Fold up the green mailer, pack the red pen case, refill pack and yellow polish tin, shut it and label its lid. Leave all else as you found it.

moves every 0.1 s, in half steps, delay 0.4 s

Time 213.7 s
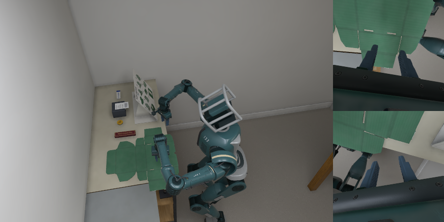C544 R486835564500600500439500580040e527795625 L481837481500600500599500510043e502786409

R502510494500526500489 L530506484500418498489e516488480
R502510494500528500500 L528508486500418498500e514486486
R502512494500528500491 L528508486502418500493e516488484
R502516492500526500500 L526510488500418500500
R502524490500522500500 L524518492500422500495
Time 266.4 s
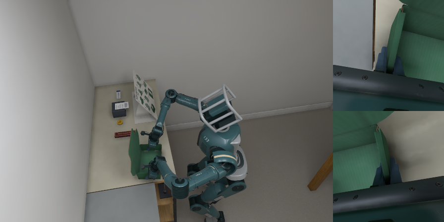C544 R453858522462593502500497600008e498790589 L455862464456590501500499600009e508780402

R504540498504498510500e494514490
R504548498502498508500e494518490
R504548498e494520490
R506544498e496520496
R496502500500500500500 L496502500500500500500
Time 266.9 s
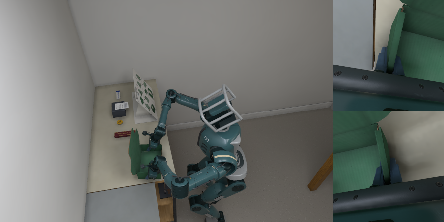C544 R452859522454589501500499600010e499791590 L455862464456590500500500600009e508780402

hold
hold
hold
hold
L500504500
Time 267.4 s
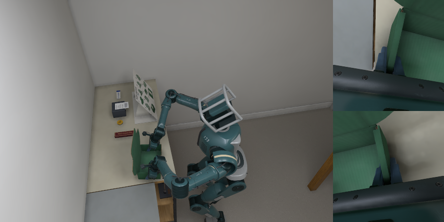C544 R452860522456590501500499600010e499791590 L455862464456590500500500600009e508780402

R500502500500500504510 L500504500500500498510
R500502500500500504504 L500504500500500500504
L500504500500500500500
hold
R500504500500500502513 L500506500500500500513
hold
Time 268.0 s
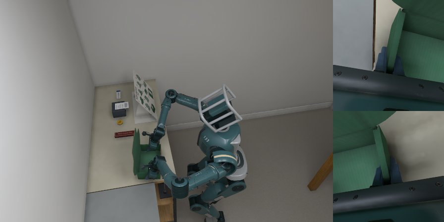C544 R452860522455589501500499600009e499791590 L455862464456590500500500600009e508780402

hold
L500504498
R502482502500500496504 L500482498498500496505
R506444502500500484500 L500444498498500486500
R506408500500502478505 L498408500500500478504
